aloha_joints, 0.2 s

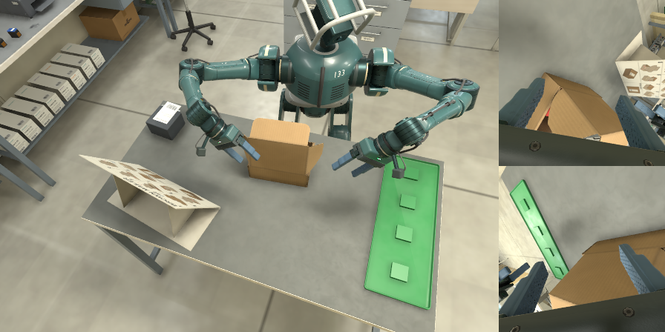R joints 124 55 -107 84 -42 75 -132, 515 -220 237, 17 65 -74, -28 -69 -67, 85. L joints 116 40 -96 84 131 -68 60, 527 90 235, 15 -65 -75, 24 -71 66, 85. Torso joints 256. Base. Camera 1080 -39 1059, -54 -17 -83, -16 98 -9
[2.025, 0.704, -1.677, 1.463, 2.292, -1.182, 1.045, 0.77, 2.165, 0.965, -1.859, 1.462, -0.729, 1.301, -2.305, 0.78, 0.256, 0.000, 0.000, 0.000]

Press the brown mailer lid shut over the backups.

[2.031, 0.706, -1.677, 1.475, 2.288, -1.178, 1.055, 0.77, 2.171, 0.974, -1.859, 1.473, -0.731, 1.300, -2.301, 0.78, 0.256, -0.017, -0.006, -0.012]
